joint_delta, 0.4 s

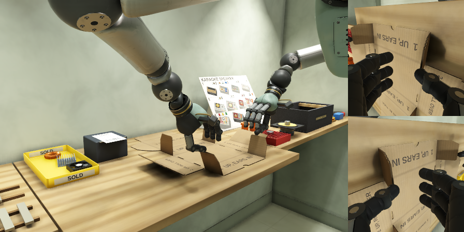R joints 67 65 -90 114 -45 13 44, 429 -143 97, -2 67 -74, -3 74 67, 29, tips 0 -19 142, 23 28 146, 0 28 146, -23 28 146. L joints 69 63 -94 119 -41 6 50, 421 120 96, 2 -66 -75, -1 75 -66, 32, tips 0 22 143, 23 -27 147, 0 -27 147, -23 -27 147. Torso joints 770. Base. Camera -105 673 321, 76 -62 -19, -63 -78 0

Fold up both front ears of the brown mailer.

R492500499499510505497506t500493502i500500500m500500500r500500500 L486500498495521507490499t500500501i500500500m500500500r500500500 T499 B500500499
